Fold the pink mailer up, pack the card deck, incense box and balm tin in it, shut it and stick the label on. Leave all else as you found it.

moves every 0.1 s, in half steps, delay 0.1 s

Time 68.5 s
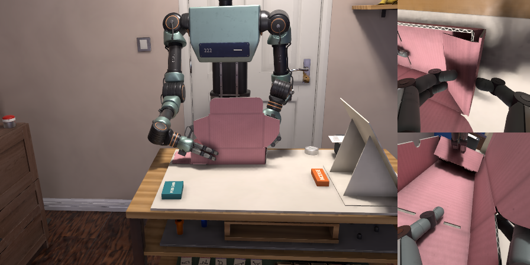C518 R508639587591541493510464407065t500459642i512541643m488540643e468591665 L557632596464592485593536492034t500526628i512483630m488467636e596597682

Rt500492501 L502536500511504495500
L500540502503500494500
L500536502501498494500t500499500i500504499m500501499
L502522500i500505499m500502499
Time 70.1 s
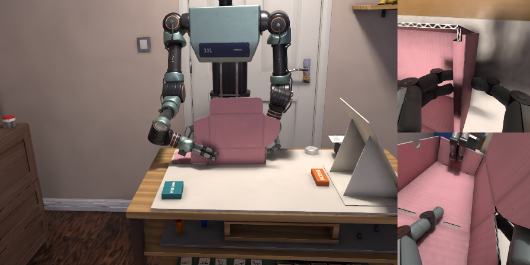C518 R508639587591541493510464407065t500458642i512541643m488540643e468591665 L558640596468594494595532493021t500519628i512484632m488478628e593598676

L510496499500502514500
L512494499502500518500i500518490m500502500
Rt500492500 L510494499502500520500t500494497i500519489
L510492499502500518500t500492497i500523487m500504499
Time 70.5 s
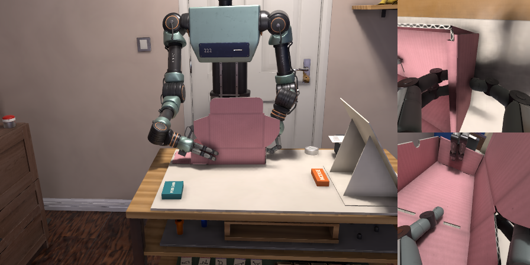C518 R508639587591541493509464407065t500458642i512541643m488540643e468591665 L558639596460591494592540493019t500517627i512483634m488479628e601597676

Li500524486m500505499
Ri500495499 L506494499t500492498i500524485
Rt500492501 L504494498500502502500t500492497i500524484
Lm500504499
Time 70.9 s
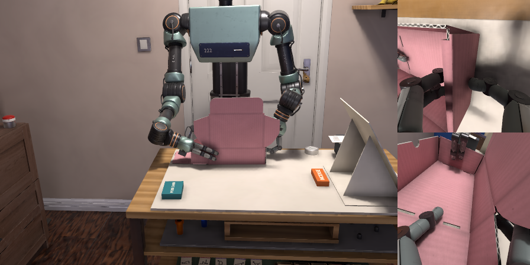C518 R508639587591541493509464407065t500458641i512541643m488540643e468591665 L559639596453588495588546494014t500515627i512487634m488482628e606596676

Lt500491496i500521484
L504496498t500488495i500523483m500506498
L502496498499500492500
Ri500496500 L500498500498500482500i500522484m500505498
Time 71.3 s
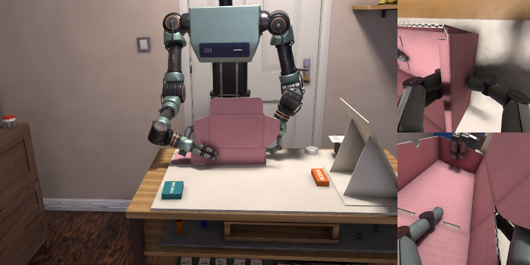C518 R508639587591541493509464407065t500458641i512541642m488540643e468591665 L559639596454588495588546493009t500513627i512490633m488484627e606596675

L500500500497500473500
Rt500493502 L500500500497500473500m500504499
L500500498499500492500
L502498498502502516500
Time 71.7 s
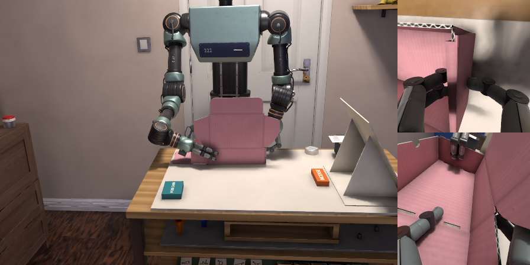C518 R508639587591541493509464407065t500458641i512541643m488540643e468591665 L559639596470595493595530493007t500513628i512491633m488487627e595598676

L504496498502502530500
Rt500492501 L504494498504500535500i500522483m500502499
L504492498503500527500
hold
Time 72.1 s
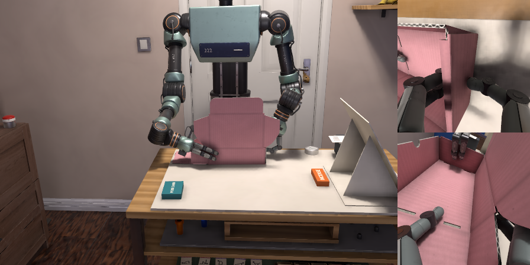C518 R508639587591541493510464407065t500459642i512541643m488540643e468591665 L559639596455589495589545493008t500513628i512490634m488485628e605596675

Ri500495499 Li500524480
hold
L500496500
Rt500492501 L500502500499500492500
Ri500495500 L500508500497500477500
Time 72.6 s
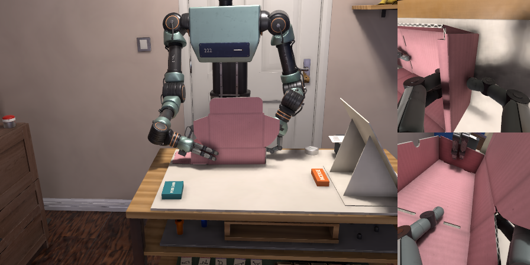C518 R508639587591541493510464407065t500459642i512541642m488540643e468591665 L559639596451587495587549494009t500513628i512490634m488484629e608595675

L500512500498500468500
L500518500498502466500t500491497i500524480
Rt500491500 L500518500499502476500
Ri500494499 Li500523483m500502500
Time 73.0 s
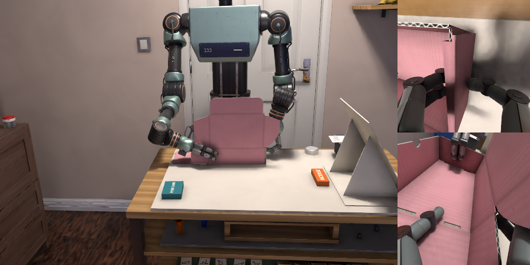C518 R508639587591541493510464407065t500459642i512542643m488540643e468591665 L559640596469595493595531493007t500512626i512490632m488486627e595598676

hold
Lt500489495i500518492m500502499
L502514500t500491496i500515494
Rt500491501i500494500 L500512500502500502500t500496498i500508497m500501499
